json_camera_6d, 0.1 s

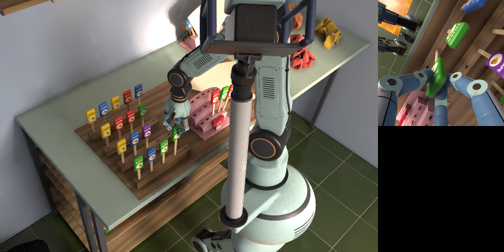R -50 9 1441, -11 71 70, -68 -56 47, 7, tips 0 -19 147, 6 4 146, -6 4 146. Base. Camera 1242, 6 -68 -73
{"arm": {"position": [-0.050, 0.009, 1.441], "rotation": [-0.723, 0.429, -0.542, -0.683, -0.562, 0.466], "gripper": 0.007, "thumb": [0.000, -0.019, 0.147], "index": [0.006, 0.004, 0.146], "middle": [-0.006, 0.004, 0.146]}, "base": [0.000, 0.000, 0.000]}

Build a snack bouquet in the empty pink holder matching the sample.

{"arm": {"position": [-0.031, -0.027, 1.439], "rotation": [-0.724, 0.443, -0.529, -0.683, -0.561, 0.467], "gripper": 0.003, "thumb": [0.000, -0.002, 0.139], "index": [-0.012, -0.006, 0.133], "middle": [0.012, -0.007, 0.133]}, "base": [0.000, 0.000, 0.000]}
